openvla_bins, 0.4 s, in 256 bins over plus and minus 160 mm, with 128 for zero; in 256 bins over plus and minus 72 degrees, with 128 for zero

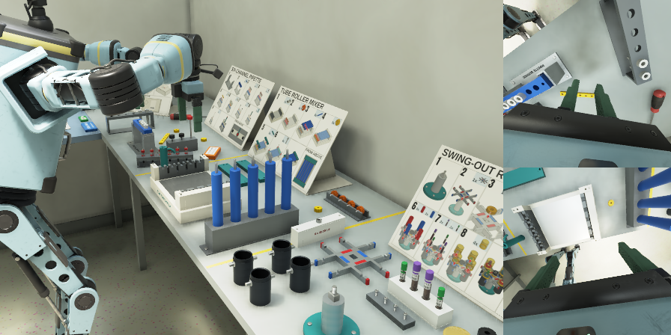R -174 -129 1409, 0 93 38, 45 34 -82, 110. L -480 -267 2144, 0 93 38, 25 -36 90, 30. Base. Camera 1508, 0 -93 -38

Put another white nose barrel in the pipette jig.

128 128 128 128 128 128 255 113 108 189 128 85 110 69 128 128 128
